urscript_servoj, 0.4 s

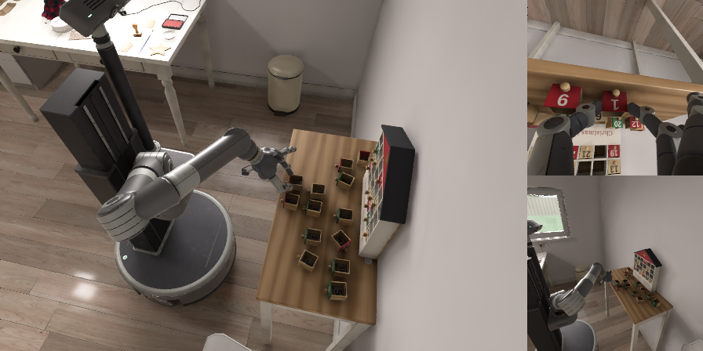R joints 75 58 113 136 -105 68 -43, 543 92 39, 62 18 -77, -22 97 5, 41, tips 0 -34 176, 30 118 162, 0 30 178, -30 118 162. Torso joints 463. Base. Camera 627 -616 1050, -14 56 -81, 97 24 -1
servoj([1.3101, 1.0090, 1.9744, 2.3768, -1.8374, 1.1788, -0.7445])
rq_move(187)
set_thumb([0.000, -0.034, 0.176])
set_index([0.030, 0.118, 0.162])
set_middle([0.000, 0.030, 0.178])
set_ring([-0.030, 0.118, 0.162])
set_torso([0.463])
set_base([0.000, 0.000, 0.0000])

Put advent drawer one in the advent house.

servoj([1.3173, 0.9988, 2.0248, 2.3355, -1.7827, 1.2134, -0.8031])
rq_move(212)
set_thumb([0.000, -0.029, 0.175])
set_index([0.030, 0.109, 0.169])
set_middle([0.000, 0.024, 0.177])
set_ring([-0.030, 0.110, 0.168])
